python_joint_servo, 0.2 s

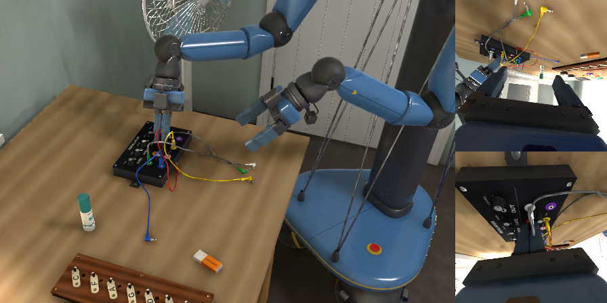R joints 3 30 69 27 -79 -54, 690 -150 52, 35 42 -84, -77 64 0, 7. L joints -21 0 119 -2 -68 -2, 555 35 146, 74 -26 -62, 37 93 5, 94. Torso joints 578. Camera 1107 792 867, -42 -64 -64, -85 53 3
right.servo_j([0.053, 0.523, 1.203, 0.466, -1.376, -0.939])
right.gripper.move(0.007)
left.servo_j([-0.375, 0.004, 2.083, -0.028, -1.181, -0.027])
left.gripper.move(0.094)
torso.move(0.578)

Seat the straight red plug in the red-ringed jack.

right.servo_j([0.053, 0.523, 1.209, 0.465, -1.381, -0.936])
right.gripper.move(0.022)
left.servo_j([-0.375, 0.002, 2.084, -0.028, -1.180, -0.027])
